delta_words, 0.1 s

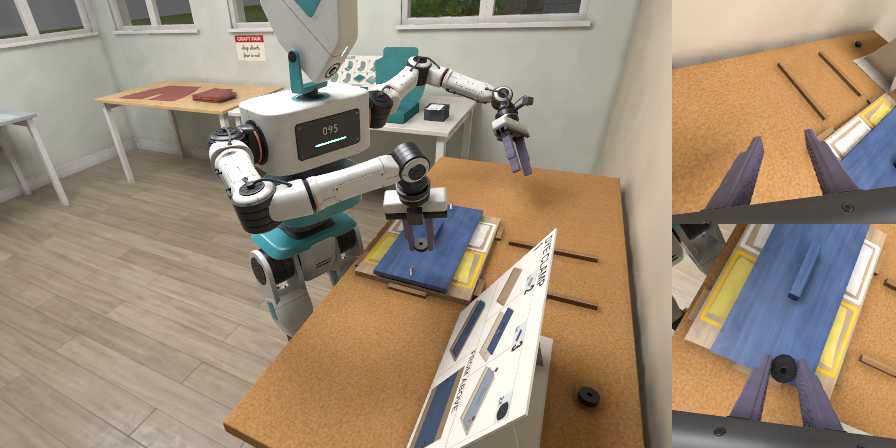R 168 549 826, 18 94 30, 97 -11 -23, 32. L 545 538 1198, 8 67 -73, -79 -41 -46, 55. Base. Camera 679, -3 50 86, 100 6 0

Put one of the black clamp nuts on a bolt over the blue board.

R left 7 down 9 away 4 tipnear 8 ccw 4 tipleft 4 close 32 L right 30 down 9 away 46 tipaway 2 ccw 2 tipright 8 B500500500
